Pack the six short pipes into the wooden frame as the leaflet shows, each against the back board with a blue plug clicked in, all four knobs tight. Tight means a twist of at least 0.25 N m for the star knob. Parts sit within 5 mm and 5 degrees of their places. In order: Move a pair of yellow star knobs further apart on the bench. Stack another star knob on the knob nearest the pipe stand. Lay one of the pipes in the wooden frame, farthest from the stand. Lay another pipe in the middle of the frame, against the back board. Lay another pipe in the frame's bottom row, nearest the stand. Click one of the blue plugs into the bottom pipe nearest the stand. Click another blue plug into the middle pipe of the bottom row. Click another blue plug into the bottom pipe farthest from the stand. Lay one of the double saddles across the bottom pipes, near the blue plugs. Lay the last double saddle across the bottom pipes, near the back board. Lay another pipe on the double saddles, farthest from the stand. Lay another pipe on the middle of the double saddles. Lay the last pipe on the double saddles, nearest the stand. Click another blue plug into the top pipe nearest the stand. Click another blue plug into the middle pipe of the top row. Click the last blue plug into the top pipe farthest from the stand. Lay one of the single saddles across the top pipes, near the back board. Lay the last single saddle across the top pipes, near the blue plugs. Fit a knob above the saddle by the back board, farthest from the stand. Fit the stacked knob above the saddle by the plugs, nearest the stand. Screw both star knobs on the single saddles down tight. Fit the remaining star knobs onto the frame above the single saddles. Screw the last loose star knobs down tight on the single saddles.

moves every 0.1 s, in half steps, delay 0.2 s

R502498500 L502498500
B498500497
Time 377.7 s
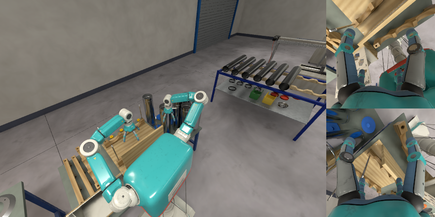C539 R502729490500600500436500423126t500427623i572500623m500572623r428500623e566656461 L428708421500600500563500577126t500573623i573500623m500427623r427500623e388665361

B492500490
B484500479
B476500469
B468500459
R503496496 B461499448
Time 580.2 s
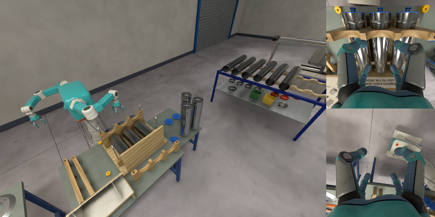C539 R141763517500600500599500517079t500454623i547500623m500546623r453500623e125713588 L374728520500600500506500600075t500544623i544500623m500456623r455500623e345675454

R500478500e500480500 L500480500e500478500
R500464500e500460500 L502464500e498456502
R500456500e500454500 L502456502e498450502
R500462502e500460502 L500460502e500456500
R500472502e500468502 L500472500e500466500
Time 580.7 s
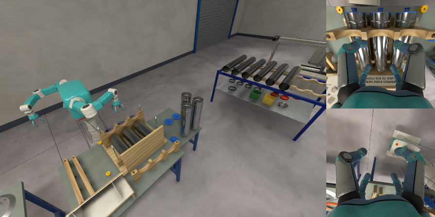C539 R141757517500600500599500517079t500454623i547500623m500546623r453500623e125706588 L374721520500600500506500600075t500544623i544500623m500456623r455500623e345668454

Le498482500
hold
hold
hold
hold
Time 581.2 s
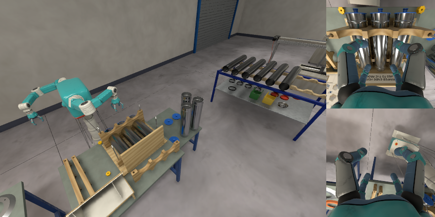C539 R141754517500600500599500517079t500454623i547500623m500546623r453500623e125702588 L374718520500600500506500600075t500544623i544500623m500456623r455500623e345663454

R502470500
R502444500
R500424500
R500414502
R500408502
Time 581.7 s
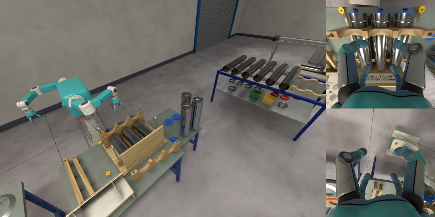C539 R141743517500600500599500517079t500454623i547500623m500546623r453500623e124697587 L374718520500600500506500600075t500544623i544500623m500456623r455500623e345663454

R502410500e498432496
R500422500e500434496 Le498496500
R500438500e502450498
R500466502e502472498
Re500486500 L500498500e502506500
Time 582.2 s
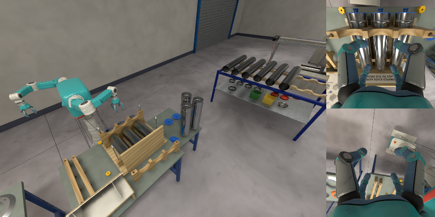C539 R141720517500600500599500517079t500454623i547500623m500546623r453500623e124681586 L374718520500600500506500600075t500544623i544500623m500456623r455500623e344663454

R500498500
hold
hold
B500500501
B500500509
